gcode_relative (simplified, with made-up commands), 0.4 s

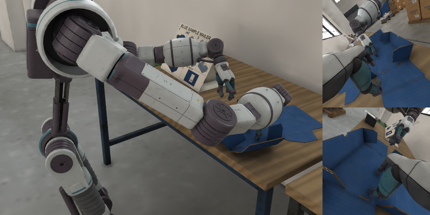R 731 -68 823, 1 1 -100, -4 100 1, 37, tips 23 18 153, 21 97 154, 8 54 93. L 717 170 882, 3 -19 -98, -6 98 -20, 35, tips 23 -20 139, 23 -96 141, 8 -54 93. Base. Camera -107 -1374 1741, 27 84 -47, 95 -31 -2

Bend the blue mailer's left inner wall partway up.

T1 G91 G1 X0.0 Y0.0 Z0.0 A0.0 B0.0 C0.0 S34.9
T1 M100 (thumb) 0.1 -0.5 1.0
T2 G91 G1 X-19.5 Y63.0 Z-38.2 A4.5 B0.4 C-1.3 S34.8
